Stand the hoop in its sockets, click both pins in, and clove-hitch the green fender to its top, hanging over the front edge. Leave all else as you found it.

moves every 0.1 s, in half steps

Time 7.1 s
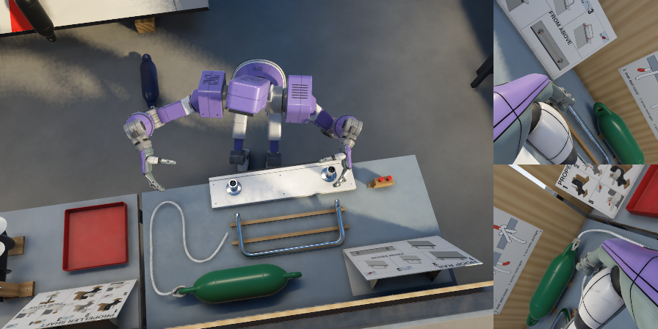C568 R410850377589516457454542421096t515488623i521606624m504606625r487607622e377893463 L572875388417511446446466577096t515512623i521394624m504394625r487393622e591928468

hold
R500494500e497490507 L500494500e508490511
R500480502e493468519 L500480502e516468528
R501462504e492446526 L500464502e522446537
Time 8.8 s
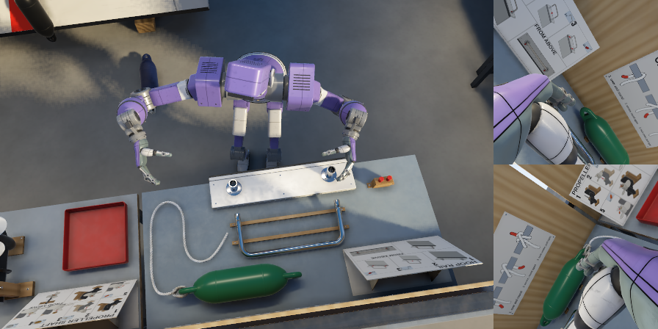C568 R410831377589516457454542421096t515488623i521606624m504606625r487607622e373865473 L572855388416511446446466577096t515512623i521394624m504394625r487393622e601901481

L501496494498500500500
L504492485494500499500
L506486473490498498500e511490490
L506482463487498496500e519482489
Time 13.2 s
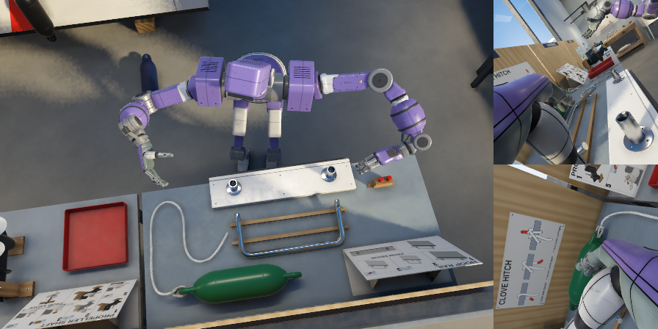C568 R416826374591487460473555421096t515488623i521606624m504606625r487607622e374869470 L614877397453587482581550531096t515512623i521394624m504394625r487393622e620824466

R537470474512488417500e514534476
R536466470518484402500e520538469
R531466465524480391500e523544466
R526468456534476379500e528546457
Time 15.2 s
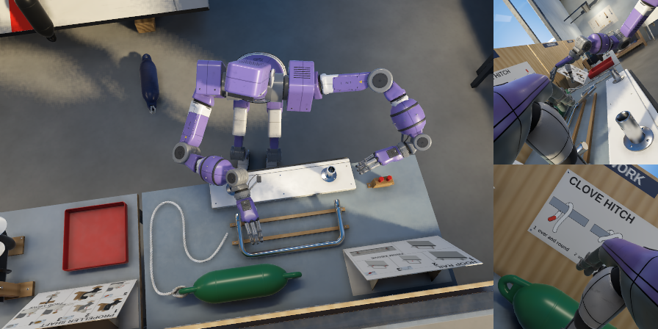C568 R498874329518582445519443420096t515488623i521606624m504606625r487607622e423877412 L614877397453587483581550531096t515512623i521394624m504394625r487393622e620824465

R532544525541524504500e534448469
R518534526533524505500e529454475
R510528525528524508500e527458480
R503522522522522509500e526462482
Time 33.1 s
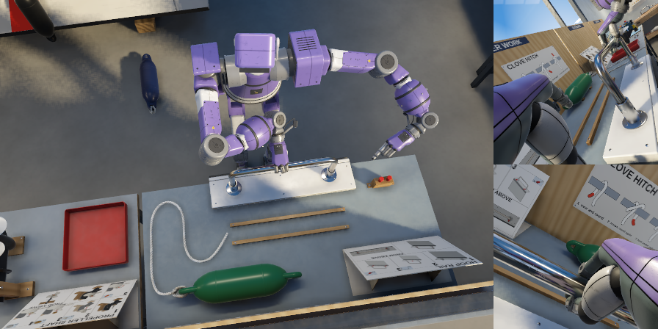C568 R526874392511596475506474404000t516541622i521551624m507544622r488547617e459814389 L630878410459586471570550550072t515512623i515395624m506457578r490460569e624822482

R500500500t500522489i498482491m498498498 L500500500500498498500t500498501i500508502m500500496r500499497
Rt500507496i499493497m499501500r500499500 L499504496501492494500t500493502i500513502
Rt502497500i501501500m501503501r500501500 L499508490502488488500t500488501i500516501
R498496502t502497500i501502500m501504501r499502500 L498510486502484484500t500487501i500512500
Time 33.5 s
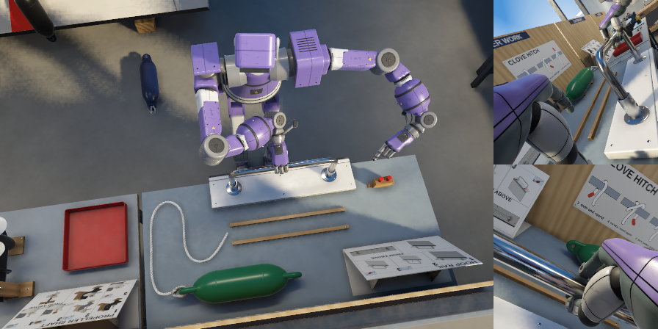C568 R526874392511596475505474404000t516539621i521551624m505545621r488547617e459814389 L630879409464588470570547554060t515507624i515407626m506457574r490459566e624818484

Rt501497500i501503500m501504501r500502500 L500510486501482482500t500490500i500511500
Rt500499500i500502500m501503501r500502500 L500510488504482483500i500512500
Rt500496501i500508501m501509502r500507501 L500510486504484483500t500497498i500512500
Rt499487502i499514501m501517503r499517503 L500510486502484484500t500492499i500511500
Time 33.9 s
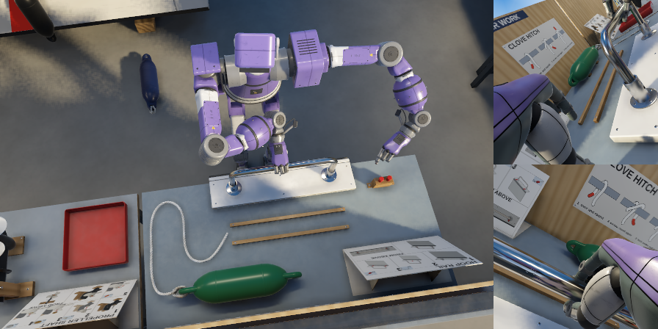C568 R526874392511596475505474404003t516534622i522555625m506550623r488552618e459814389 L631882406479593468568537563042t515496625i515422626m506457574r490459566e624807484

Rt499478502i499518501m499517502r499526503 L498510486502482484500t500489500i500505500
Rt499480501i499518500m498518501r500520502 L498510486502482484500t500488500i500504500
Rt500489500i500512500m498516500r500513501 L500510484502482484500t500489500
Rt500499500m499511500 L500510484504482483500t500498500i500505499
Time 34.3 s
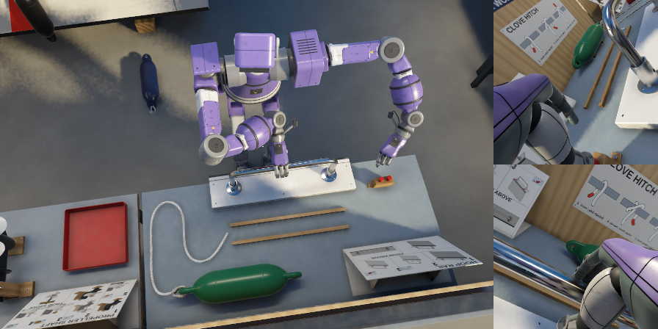C568 R526874392511596475505474404046t515513624i521576625m505573625r487577621e459814389 L631884403495595468563528572026t515483624i515428626m506457574r490459566e624801485

R500498500i500502500 L500510486503482481500t501486498i502518496m500500498r500500498
R497474507 L498510486502484484500t500498500i499500500m500499500r500501500
R494446513e496468499 L498510484502484484500t500491499i500505499m500500499
R492430513e494448499 L498510484502484484500t500502501i499490502m500500501r500500501
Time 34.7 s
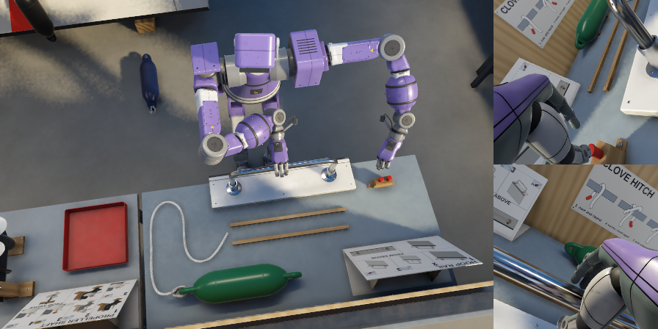C568 R525868393511596475505474404048t516515624i521578625m505578625r487579621e459811388 L631886400510595470556519580016t515476624i516435625m506456574r490460565e624797485

R487426508m499500500e490428501 L500510484504482483500
R476424491e468426505 L500512484504482483500t500503501
R466422477e445424508 L500512484502484484500
R456422462e424416518 L498510484501484482500
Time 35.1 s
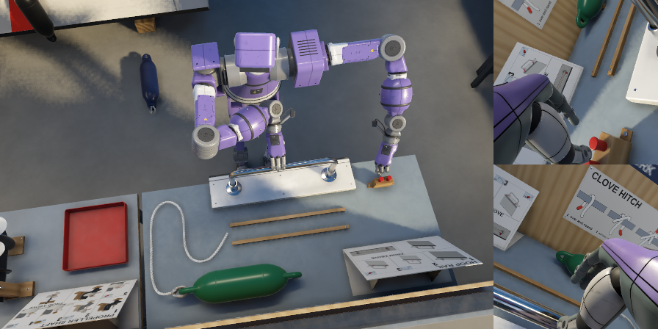C568 R521852392511596475505474404048t516515624i521578625m504578625r487579621e452796389 L632889397525593474548511587019t515477625i516429626m506457574r490460566e623797483

R448420453e407430524 L498514484504482483500
R441426446496500501500e399452525 L498512484504482483500
R437442445492498501500e401476527 L498512484502484484500
R428460440484498502500e402490531 L499512482501484482500
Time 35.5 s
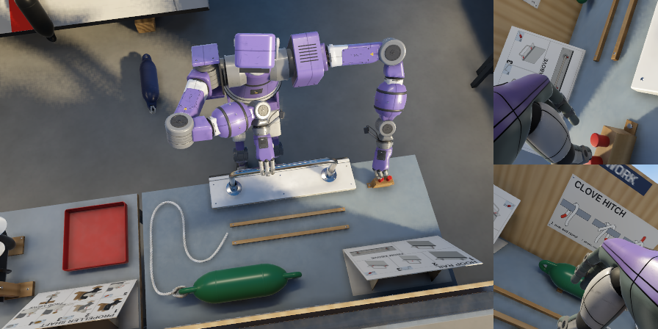C568 R509837381510596472506472404048t516515624i521578625m504578625r487579621e432785395 L632891394539590481537504593020t515478625i516429626m506457574r490460566e624797478

R422476437476498504500 L500510484502484484500
R417492436472498504500 L499510492502490490500
R415492436470496503500
R415496436470496504500
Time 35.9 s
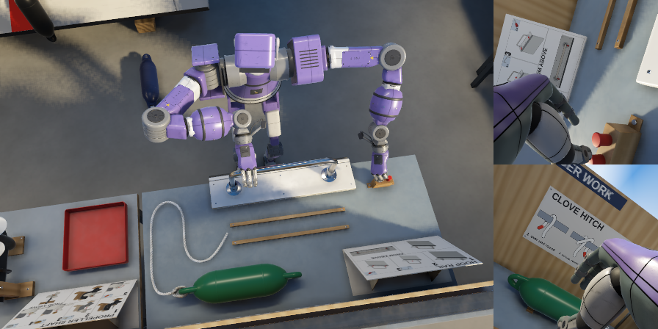C568 R492834367509589455509454411048t516515624i521578625m504578625r487579621e411789402 L632893392548587485530500595020t515478625i515429626m506457574r490460566e624798475

R418496438470498504500
R445498460480498503500
R480500485
hold
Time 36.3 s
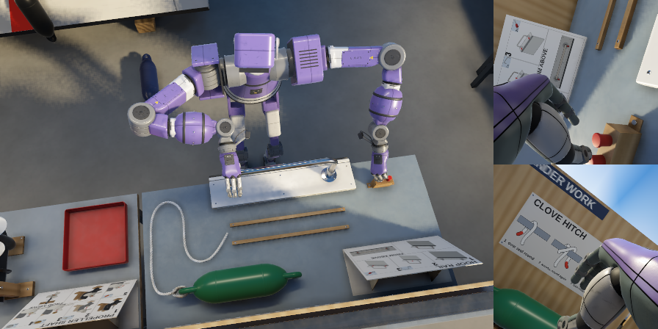C568 R480833358508582443512443419048t515515624i521578625m504578625r487579621e398795410 L632893392548587485530500595020t515478625i516429626m506457574r490460566e624798475

R502500500
L500502500
L502512498
L506526497500498500500
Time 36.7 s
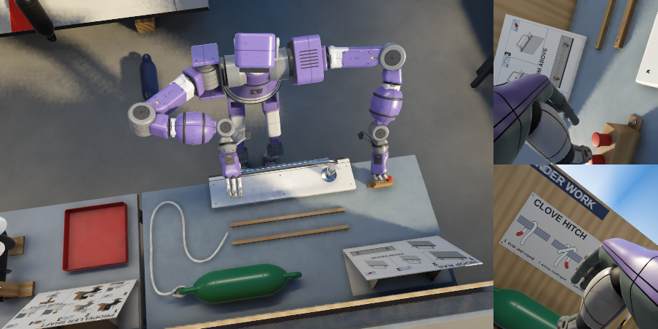C568 R480833358508582443512443419048t515515624i521578625m504578625r487579621e398795410 L632894391548586485530500595020t515478625i515429626m506457574r490460566e624799475

L508536499
L508534499
L506530499
L506526499
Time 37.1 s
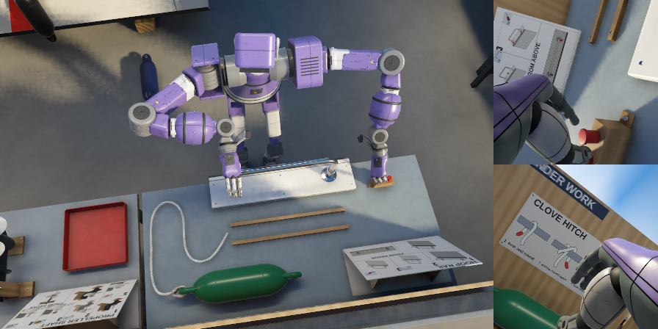C568 R480833358508582443512443419048t515515624i521578625m504578625r487579621e399795410 L634901391548587486529500596020t515478625i515429626m506457574r490460566e624806474

L504522499
L504520499
L502514500
hold
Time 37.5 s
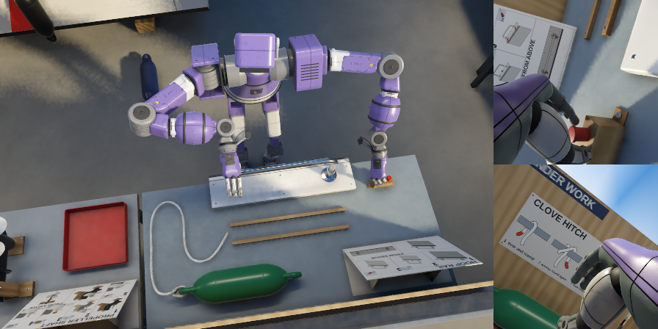C568 R480833358508582443512443419048t515515624i521578625m504578625r487579621e399795410 L635905391548587485529500596020t515478625i515429626m506457574r490460566e624809472

hold
hold
L500500500t500493500i500505500
hold
Lt500493500i500506500
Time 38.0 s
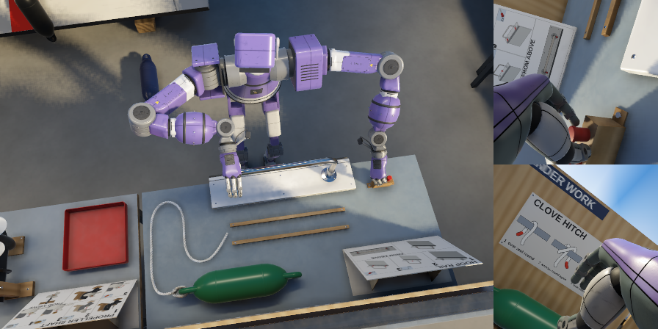C568 R480833358508582443512443419048t515515624i521578625m504578625r487579621e399795410 L635905391548587485529500596014t515473625i516432626m506457574r490460566e624809472

Lt500494500i500506500
Lt500495500i500506500
Lt500495500i500506500
Lt500498499i500503499
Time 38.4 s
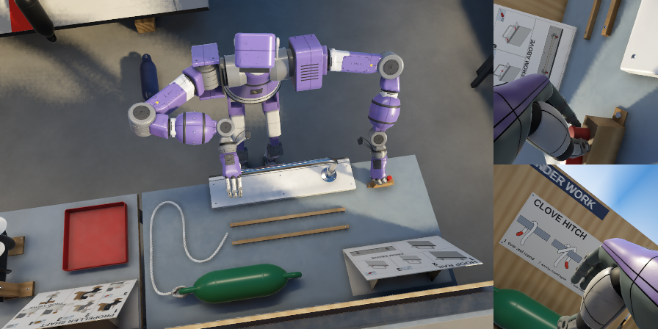C568 R480833358508582443512443419048t515515624i521578625m504578625r487579621e399795410 L635905391548587485530500596006t515468625i515438626m506457574r490460566e624809472

Lt500494498i501506498m500500499
Lt500490497i501509497m500500497r500500497
Lt501487496i502511496
Lm500500497r500500497
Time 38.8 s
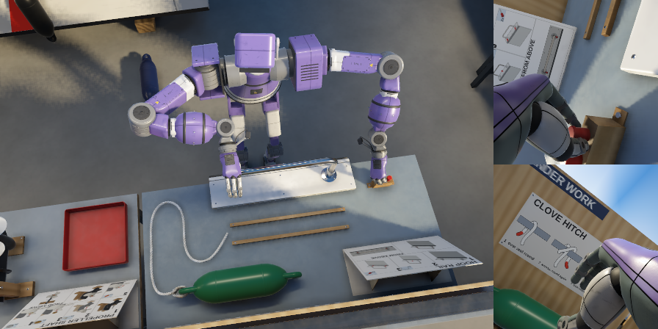C568 R480833358508582443512443419048t515515624i521578625m504578625r487579621e399795410 L635905391548587485530500596004t515467625i515439625m506456572r490460564e624809472

Li502512496m500500497r500500497
L500494500m500500497
L500482500m500500497r500500497
L500470500
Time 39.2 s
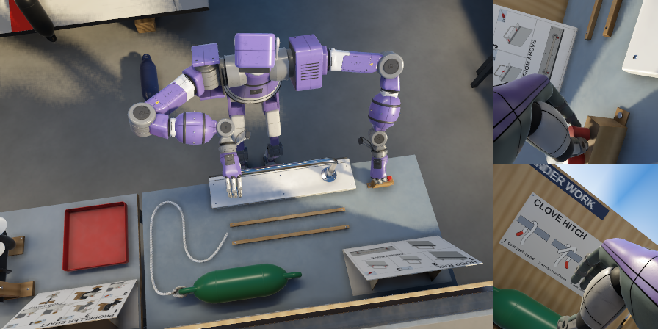C568 R480833358508582443512443419048t515515624i521578625m504578625r487579621e399795410 L635904391548587485530500596004t515466624i516439625m506456569r490460561e624808473

L500464500m500500497r500499497
L500460498
L500456498
L500450500m500500497r500499498
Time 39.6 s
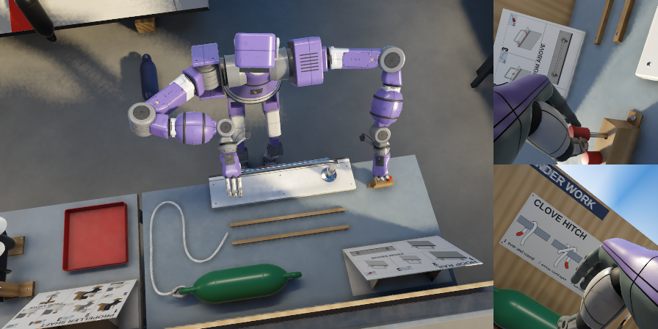C568 R480833358508582443512443419048t515515624i521578625m504578625r487579621e399795410 L635896391548587485530500596004t515466624i516439625m506456566r490459558e624802475

L500446500
L500452500
L500474502m500499499r500499499
hold
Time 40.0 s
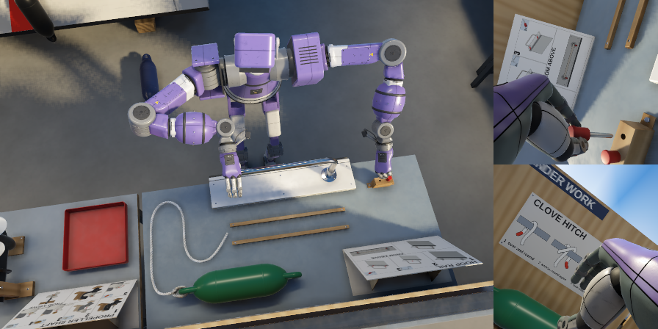C568 R480833358508582443512443419048t515515624i521578625m504578625r487579621e399795410 L635886391548587485530500596004t515466624i516439625m507456563r490458556e623793475

hold
hold
L492498511493490509500
L481498523485478520500
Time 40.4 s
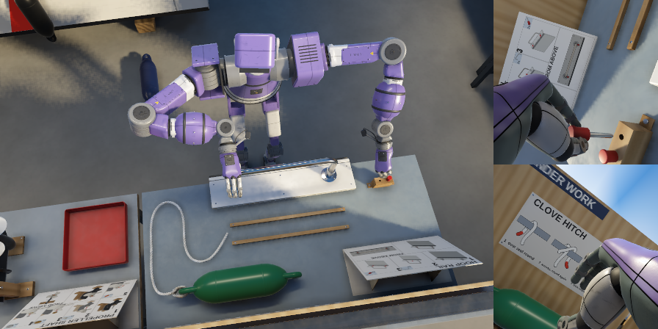C568 R480833358508582443512443419048t515515624i521578625m504578625r487579621e399795410 L634886393545588485525504597004t515466624i516439625m507455563r490457555e623794477

L474498530482474525500
L474500530482474525500
L474500528484476525500
L474500528484476525500
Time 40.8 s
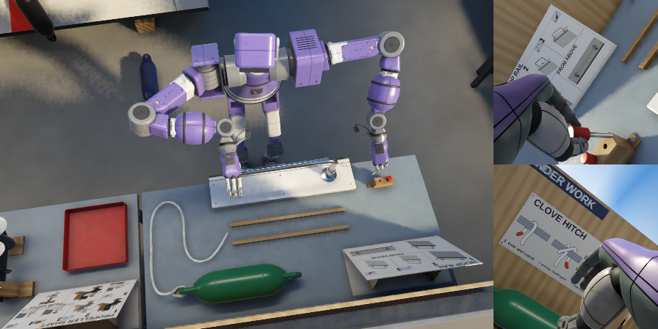C568 R480833358508582443512443419048t515515624i521578625m504578625r487579621e398795410 L627886399531593480504520598004t515466624i516439625m507455563r490457555e623797487

L474500530482474525500
L474502530481474523500
L472504531482474525500
L470506529484474525500
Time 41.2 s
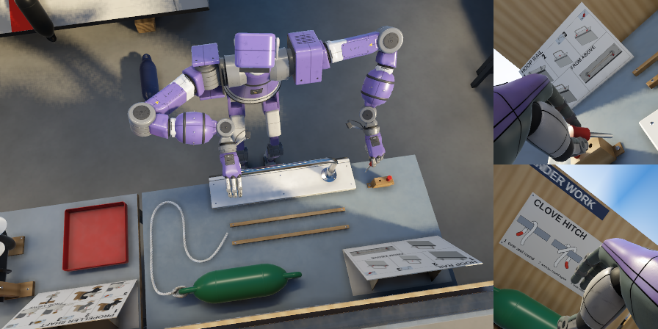C568 R480833358508582443512443419048t515515624i521578625m504578625r487579621e398795410 L621886405519594472482532593004t515466624i516439625m507455563r490457555e622797493

L468510529484474525500
L466514529482474525500
L464518530482474525500
L462522528482474525500
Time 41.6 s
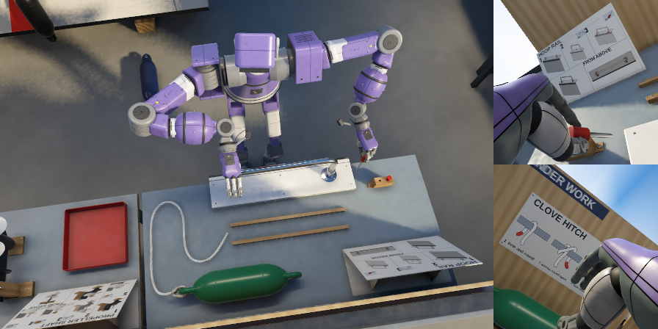C568 R480833358508582443512443419048t515515624i521578625m504578625r487579621e399795410 L614889410509592462459538583004t515466624i516439625m507455563r490457555e622799495

L462524528484474525500
L460526528484474525500
L462526528484474525500
L462524528482476525500
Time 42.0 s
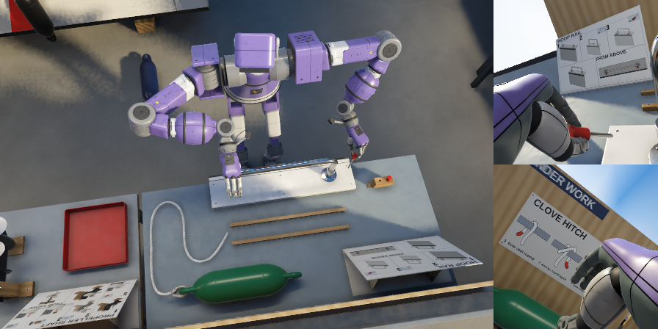C568 R480833358508582443512443419048t515515624i521578625m504578625r487579621e399795410 L605894416500587451437538568004t515466624i516439625m507455563r490457555e623806492

L460524528482474525500
L459526526484474525500
L461524524483474523500
L465522522483476523500
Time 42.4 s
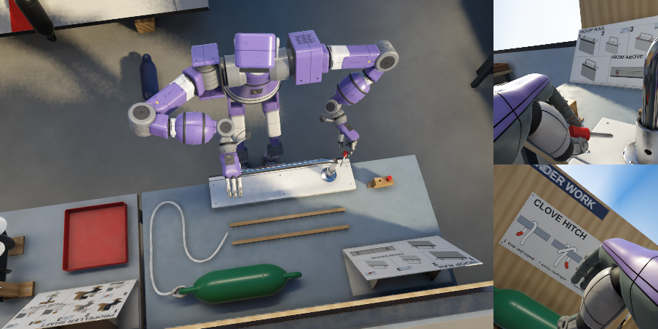C568 R480833358508582443512443419048t515515624i521578625m504578625r487579621e399795410 L598898420496581441422534552004t515466624i516439625m507455563r490457555e624816489

L474516514487482518500
L485510508492488511500
L491506505495492507500
L491506505495492507500
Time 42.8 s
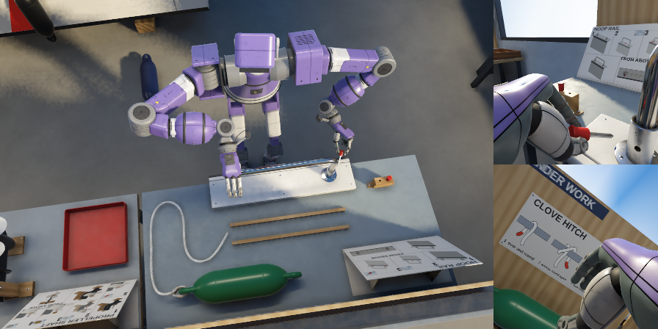C568 R480833358508582443512443419048t515515624i521578625m504578625r487579621e399795410 L593901423495575435413529540004t515466624i516439625m507455563r490457555e623823486

L488506504495494507500
L488506502495494507500e496520513
L488506504495492509500e490528526
L489508508493488509500e488534540
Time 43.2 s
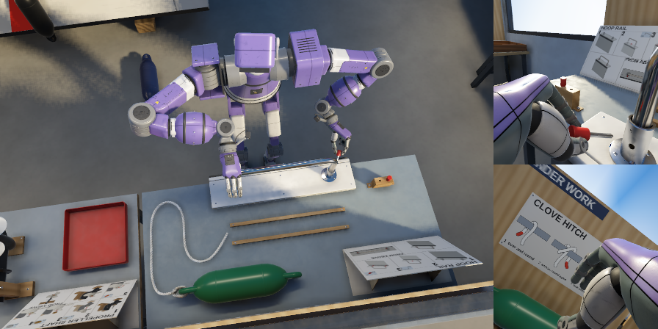C568 R480833358508582443512443419048t515515624i521578625m504578625r487579621e399795410 L591902423494573431410525534004t515466624i516439625m507455563r490457555e622827488

L487508508492488511500e485536545
L489506506492488511500e481536545
L486508504490486514500e477542546
L481510505486482516500e463556560
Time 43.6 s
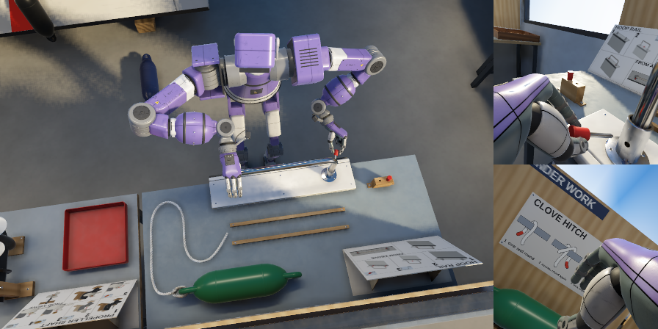C568 R480833358508582443512443419048t515515624i521578625m504578625r487579621e399795410 L588903424495567426405518524004t515466624i516439625m507455563r490457555e618835498

L475512508483478521500e447566575
L473514510482474525500e428572588
L473514510482474525500e414570588
L473514508481474523500e401566584
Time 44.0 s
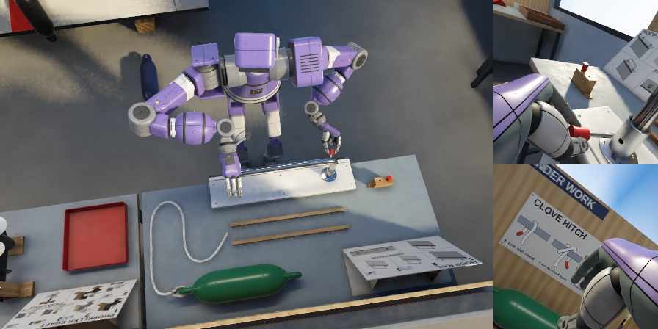C568 R480833358508582443512443419048t515515624i521578625m504578625r487579621e399795410 L583906425498556417400503504004t515466624i516439625m507455563r490457555e604849514

L471514508481474523500e381564581
L471514508482474525500e366556577
L473512508483478523500e370542560
L484508504490486514500e414524535
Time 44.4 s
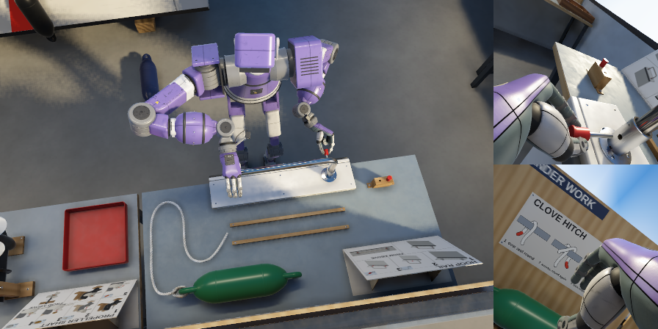C568 R480833358508582443512443419048t515515624i521578625m504578625r487579621e399795410 L577908427505546411402486488004t515466624i516439625m507455563r490457555e578861530

hold
hold
L500500500
L498500498
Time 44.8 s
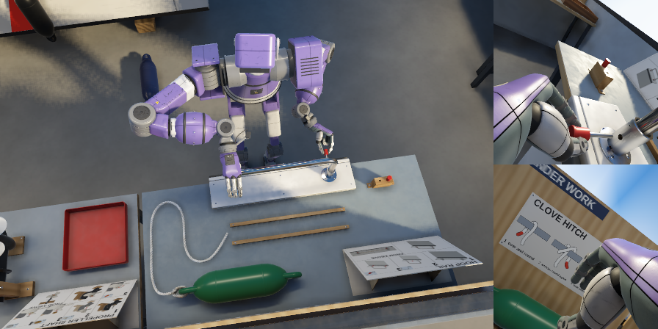C568 R480833358508582443512443419048t515515624i521578625m504578625r487579621e399795410 L577908427505546411402486487004t515466624i516439625m507455563r490457555e574862531

L498498484502498500500e479514495
L500496474506496501500e460526492
L499498482
hold
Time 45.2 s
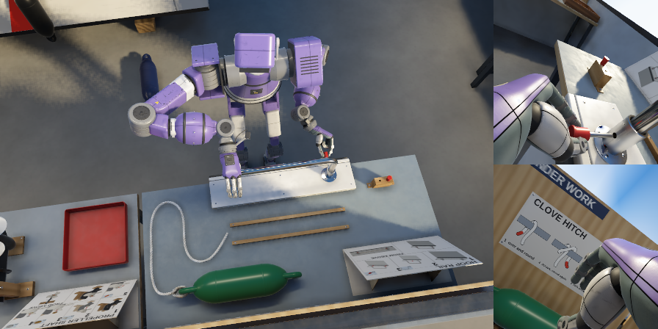C568 R480833358508582443512443419048t515515624i521578625m504578625r487579621e399795410 L577908423506548413402486485004t515466624i516439625m507455563r490457555e569865530

hold
hold
L501500496
L502500490e486508498
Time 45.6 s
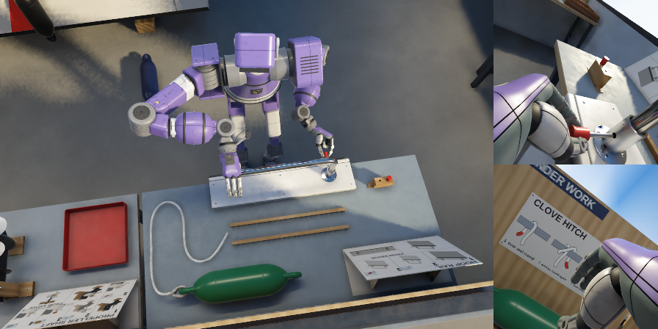C568 R480833358508582443512443419048t515515624i521578625m504578625r487579621e399795410 L577908423506548413402486485004t515466624i516439625m507455563r490457555e569866530

L504500487e478510499
L502500488t502488497e477510497
L502500486e479512493
L502500484e481512493
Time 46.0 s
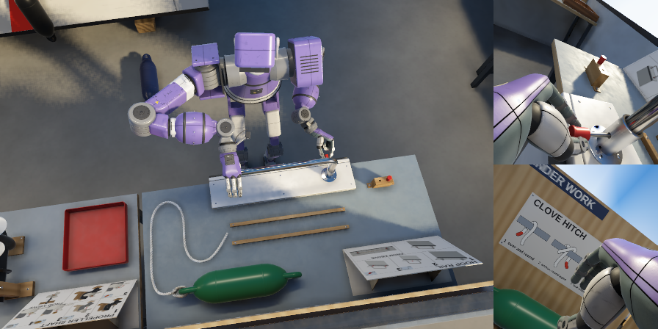C568 R480833358508582443512443419048t515515624i521578625m504578625r487579621e399795410 L578908420506548413402486485004t516466625i516439625m507455563r490457555e565868529

hold
L501498496
hold
hold
